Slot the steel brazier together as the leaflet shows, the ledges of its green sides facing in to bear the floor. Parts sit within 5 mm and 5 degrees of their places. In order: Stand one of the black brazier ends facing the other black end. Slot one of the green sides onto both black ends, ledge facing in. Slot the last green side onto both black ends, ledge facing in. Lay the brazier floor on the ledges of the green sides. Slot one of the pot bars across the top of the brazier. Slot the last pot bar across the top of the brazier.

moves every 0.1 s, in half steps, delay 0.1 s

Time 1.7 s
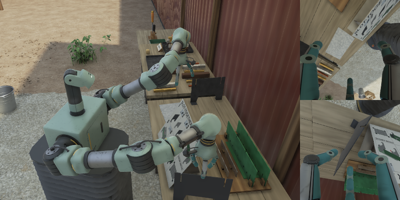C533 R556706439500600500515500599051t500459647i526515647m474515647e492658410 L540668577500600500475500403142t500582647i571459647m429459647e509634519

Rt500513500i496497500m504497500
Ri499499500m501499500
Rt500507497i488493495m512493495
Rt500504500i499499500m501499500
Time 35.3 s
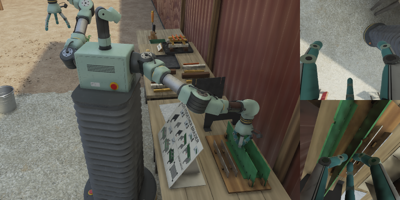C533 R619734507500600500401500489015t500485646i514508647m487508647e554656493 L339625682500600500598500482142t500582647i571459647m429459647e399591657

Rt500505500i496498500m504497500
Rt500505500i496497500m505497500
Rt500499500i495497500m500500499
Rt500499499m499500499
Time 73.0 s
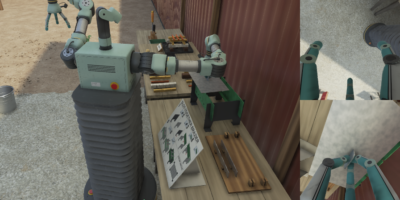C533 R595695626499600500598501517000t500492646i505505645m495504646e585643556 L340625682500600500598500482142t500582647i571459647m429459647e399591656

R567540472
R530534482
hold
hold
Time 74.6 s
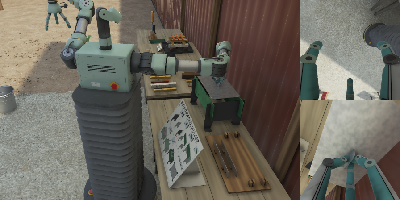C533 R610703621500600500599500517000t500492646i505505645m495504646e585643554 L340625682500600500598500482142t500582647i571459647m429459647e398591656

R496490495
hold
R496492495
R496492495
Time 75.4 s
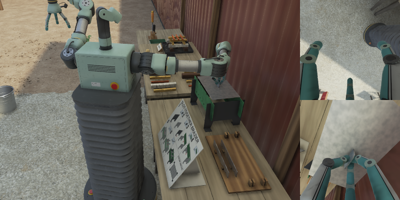C533 R610703621500600500599500517000t500492646i505505645m495504646e585643554 L340625682500600500598500482142t500582647i571459647m429459647e398591656

R495508497
R495512497
R495516497
R496518495
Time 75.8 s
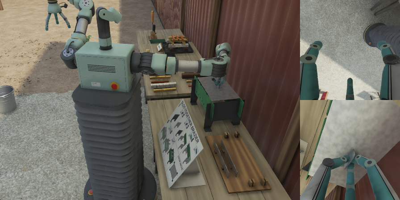C533 R610706621500600500599500517000t500492646i505505645m495504646e585643554 L340625682500600500598500482142t500582647i571459647m429459647e398591656

R496520495
R496520495
R496520495
R496512495
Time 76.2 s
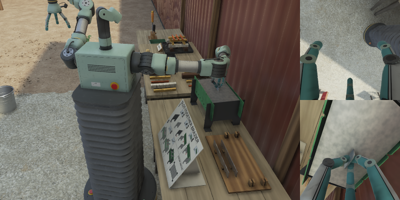C533 R610711621500600500599500517000t500492646i505505645m495504646e585644554 L340625682500600500598500482142t500582647i571459647m429459647e398591656

hold
hold
hold
R495488497
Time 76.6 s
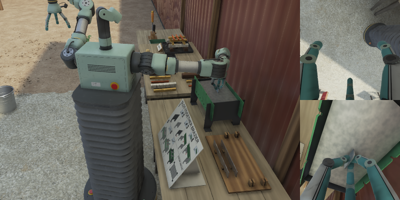C533 R610714621500600500599500517000t500492646i505505645m495504646e585645554 L340625682500600500598500482142t500582647i571459647m429459647e398591656

hold
hold
hold
R495496497
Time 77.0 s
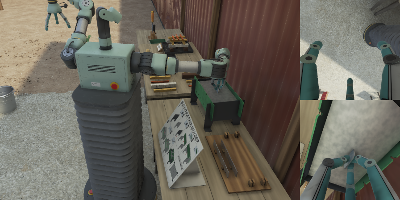C533 R610714621500600500599500517000t500492646i505505645m495504646e585645554 L340625682500600500598500482142t500582647i571459647m429459647e398591656

R495508497
R495524497
R496536495
R495546497
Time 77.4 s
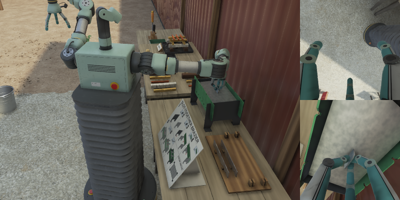C533 R610716621500600500599500517000t500492646i505505645m495504646e585646555 L339625682500600500598500482142t500582647i571459647m429459647e398591656

R496550495
R495552497
R495550497501498498500
R495544497
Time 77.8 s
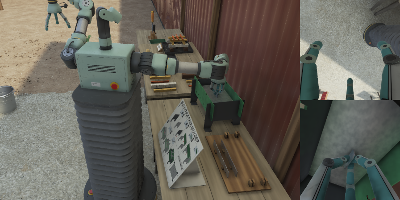C533 R610724621500600500599500517000t500492646i505505645m495504646e585649556 L340625682500600500598500482142t500582647i571459647m429459647e398591656

R496536495
R497526496
R496518498500500500500
R496512498
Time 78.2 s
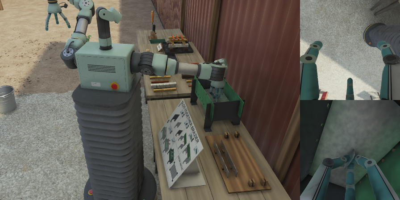C533 R609732621500600500598500518000t500492646i505505645m495504646e585652557 L340625682500600500598500482142t500582647i571459647m429459647e398591656

R497508496
hold
hold
hold
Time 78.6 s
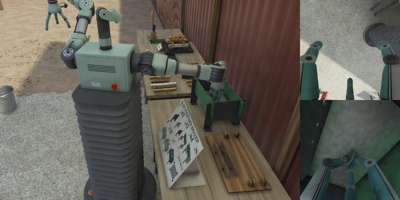C533 R609735621500600500598500517000t500492646i505505645m495504646e584654558 L340625682500600500598500482142t500582647i571459647m429459647e398591656

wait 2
R496500498t500514492i484490489m516490488
R499502497t500501500i499500500m501500500
Rt500499500i501501500m499501500
Rt500498500i502501500m498501500
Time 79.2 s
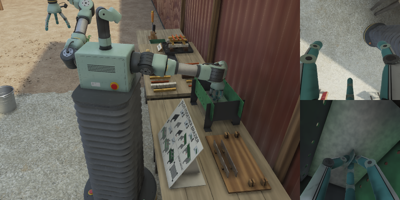C533 R610735621500600500598500517000t500491646i506505646m494505646e584654558 L339625682500600500598500482142t500582647i571459647m429459647e399591656

Rt500497499i503501499m497501499
R498496499t500492500i507503500m492503500
R496472498t500488500i510504501m490504500
R494438495500502500500t500492500
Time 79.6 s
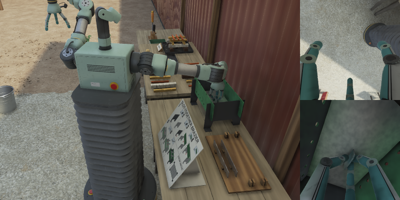C533 R610736621500600500598500517009t500486646i509507645m491507646e584655558 L339625682500600500598500482142t500582647i571459647m429459647e399591656

R485398481500508500500i506502501
R474368464500516500500m497501500
R456356437500530500500
R442360413500546500500
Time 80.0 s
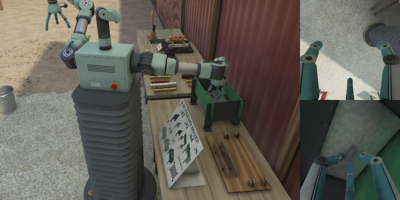C533 R609725619500600500599500515026t500478646i518510647m483510646e585648555 L339625682500600500598500482142t500582647i571459647m429459647e399591656

R430388389500566500500
R423420371500584500500
R427454364499598502500
R434478364501606503500
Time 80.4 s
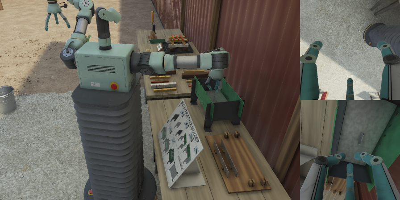C533 R600707606501600500599499487027t500478646i518510647m482511646e582625541 L339625682500600500598500482142t500582647i571459647m429459647e399591656

R446490370501610503500
R454496377501610503500
R463496381501610503500
R470498385499608502500
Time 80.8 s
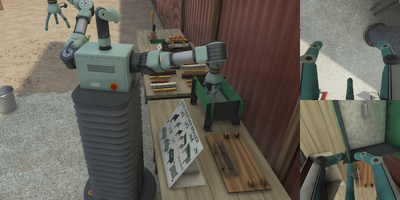C533 R592705586501600500578500438027t500478646i518510647m482511646e574611527 L339625682500600500598500482142t500582647i571459647m429459647e399591656

R478498387500608500500e448470427
R483500390500608500500e449478430
R490508391500608500500e451488434
R494520391500608500500e457498439
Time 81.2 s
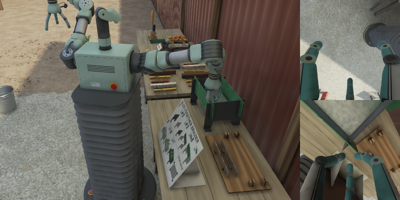C533 R588705570500600500534500406027t500478646i518510647m482511646e566605516 L339625682500600500598500482142t500582647i571459647m429459647e399591656

R499538389500608500500
R507552388500608500500
R512564387500608500500
R518570383500608500500
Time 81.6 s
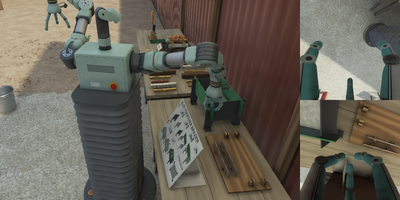C533 R588709554500600501480501402027t500478646i518510647m482511646e560605507 L339625682500600500598500482142t500582647i571459647m429459647e399591656

R526574378500608500500e482548457
R531578372500608500500e483558455
R541582366500606500500e487570457
R550586361500604500500e491580461
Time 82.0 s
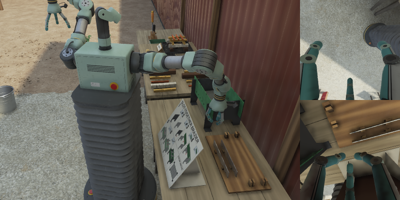C533 R592721536500600501431501427027t500478646i518510647m482511646e557612500 L339625682500600500598500482142t500582647i571459647m429459647e399591656

R559588362498594499500e498590470
R562588368498584499500e504596480
R555584391498564499500
R543574419498544499500
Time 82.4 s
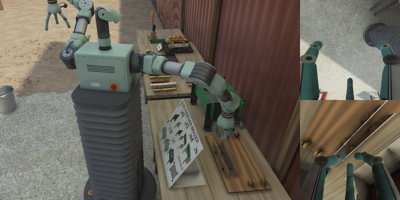C533 R600734516500600501405500470027t500478646i518510647m482511646e556624494 L339625682500600500598500482142t500582647i571459647m429459647e399591657

R526552450498524499500
R512528473
hold
hold
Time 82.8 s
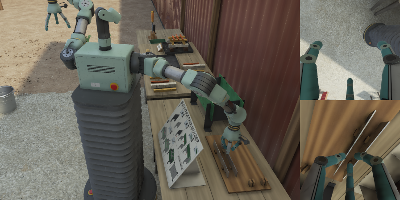C533 R605744506500600500401500489027t500478646i518510647m482511646e557635494 L339625682500600500598500482142t500582647i571459647m429459647e399591656

hold
hold
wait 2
R500498500
hold
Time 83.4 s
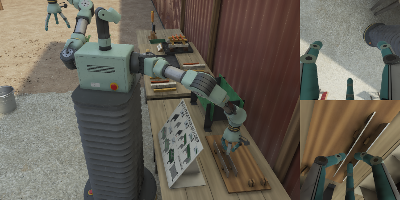C533 R606744506500600500401500489027t500478646i518510647m482511646e557635494 L339625682500600500598500482142t500582647i571459647m429459647e399591656

R500498500
R500498500
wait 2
R498508499
R497520501t500502500i499499500m501499500
R497534501t500503499i495497498m504498498
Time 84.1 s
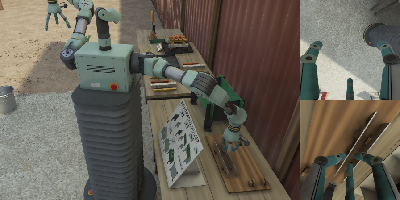C533 R606745506500600500401500489027t500478646i518510647m482511646e558635494 L339625682500600500598500482142t500582647i571459647m429459647e399591656

R497542501t500502500i497498500m503499500
R498546499t500504500i496498500m503498500
R501544498t500503501i497498501m502499501
R503534499t500504500i496498500m503498500
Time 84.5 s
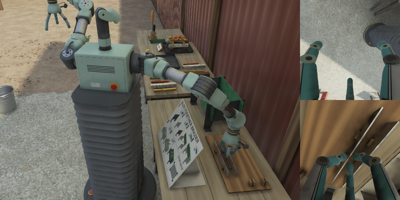C533 R606751506500600500401500489019t500482646i514508647m485509646e559640495 L339625682500600500598500482142t500582647i571459647m429459647e399591656

R503524499t500504500i495498500m504498500
Rt500504500i495497500m504498500
Rt500504500i496497500m504498500
Rt500504500i495497499m504498500
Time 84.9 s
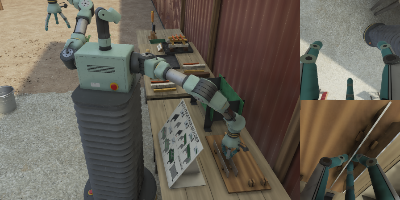C533 R606755506500600500401500489009t500487646i509506647m489507646e560644496 L339625682500600500598500482142t500582647i571459647m429459647e399591656

Rt500504500i495497499m504498500
Rt500499500m504497500
Rt500506497i492494495m508495495
Rt500516490i480487484m519488485
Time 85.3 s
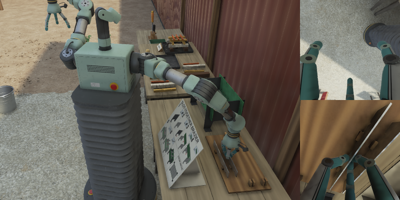C533 R606755506500600500401500489004t500489647i506505647m492505647e560644497 L339625682500600500598500482142t500582647i571459647m429459647e399591656

Rt500525484i471482473m528483474
Rt500525483i470482472m528483474
hold
R498492499
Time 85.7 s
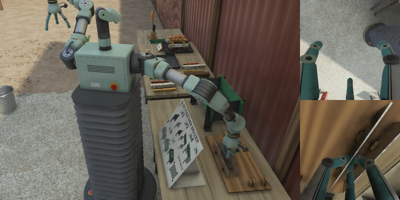C533 R606756506500600500401500489000t500491645i505504646m494504645e560644497 L339625682500600500598500482142t500582647i571459647m429459647e399591656

R498472499
R499446502
R499410515500496500500e491432491
R498380535500488500500e491406495
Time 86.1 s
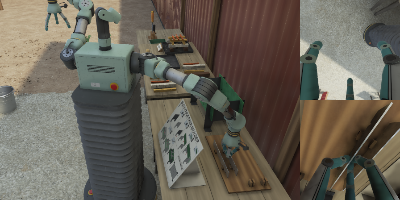C533 R607752506500600500401500489000t500491645i504504646m494504645e560642496 L339625682500600500598500482142t500582647i571459647m429459647e399591656

R497366566500476500500
R496358597502462501500
R496362620502448501500
R497364631502438501500
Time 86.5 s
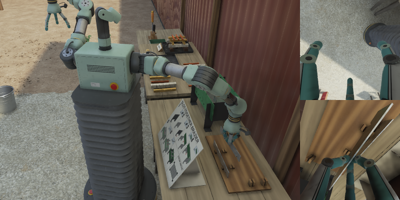C533 R607733516500600500403500477000t500491645i504504645m494504645e559628496 L339625682500600500598500482142t500582647i571459647m429459647e399591657

R497366634500430500500e509420539
R497366634500424500500
R496370636500416500500
R496376640500410500500
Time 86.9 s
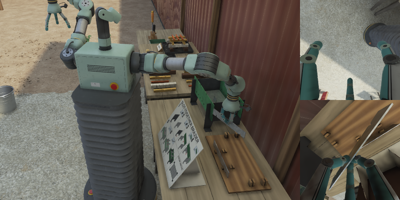C533 R607714536500600500416500445000t500491645i504504645m494504645e560614502 L339625682500600500598500482142t500582647i571459647m429459647e399591657

R496400649502404501500
R498428659502400501500
R497454670502396501500e560510583
R497472677500396500500e568528594
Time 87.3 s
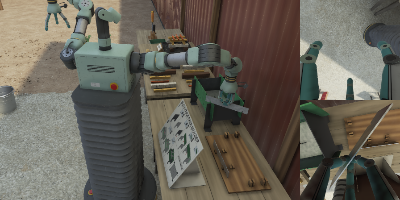C533 R607699558500600500452500412000t500491645i504504645m494504645e564607511 L339625682500600500598500482142t500582647i571459647m429459647e399591656

R497482682501402498500e571542605
R498488684501412498500e572560612
R496494685502432501500
R496494685502452501500
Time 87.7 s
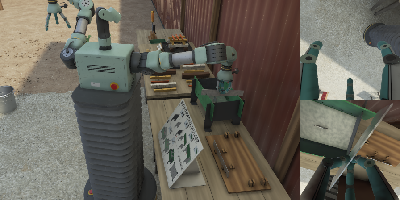C533 R607697585500600499500499400000t500491645i504504645m494504645e574611525 L340625682500600500598500482142t500582647i571459647m429459647e399591657

R496496681502472501500
R498498671
R499502662e534692642
R497506656e513684656
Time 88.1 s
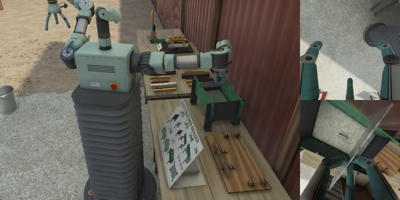C533 R607697612500600499518499402000t500491645i504504645m494504645e583627544 L339625682500600500598500482142t500582647i571459647m429459647e399591656

R494516637
R491526617
R490526576
R494518537
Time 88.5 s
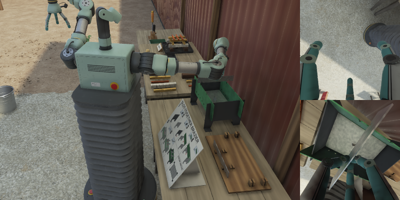C533 R607701632499600500517500401000t500491645i504504645m494504645e585651564 L340625682500600500598500482142t500582647i571459647m429459647e399591656

hold
hold
hold
hold
